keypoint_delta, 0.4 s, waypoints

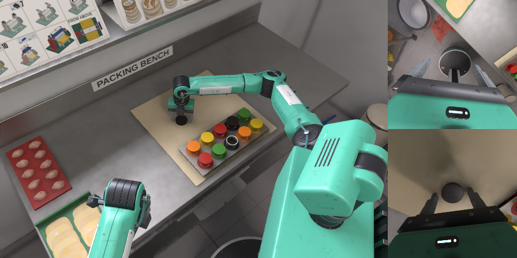R -27 1058 860, -1 100 0, 100 1 -9, 75. L -133 822 277, 0 100 0, 35 0 94, 110. Base. Camera 1083, 2 80 60, 100 -3 0

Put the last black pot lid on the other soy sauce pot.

R500500500529501498471500503 L500500500 B500500500
